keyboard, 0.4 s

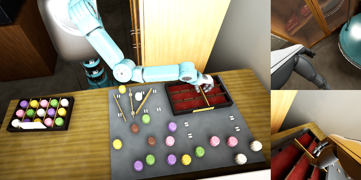R 300 756 531, 9 100 -2, 97 -9 22, 19, tips 15 30 125, 21 64 125, 4 64 126. L -454 1149 1263, -33 94 -11, -89 -34 -30, 96, tips 15 12 123, 21 -106 124, 4 -106 125. Base. Camera 1642, -5 81 58, 100 6 0

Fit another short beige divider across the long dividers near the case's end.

R> a81 r15 s12 q2 j1
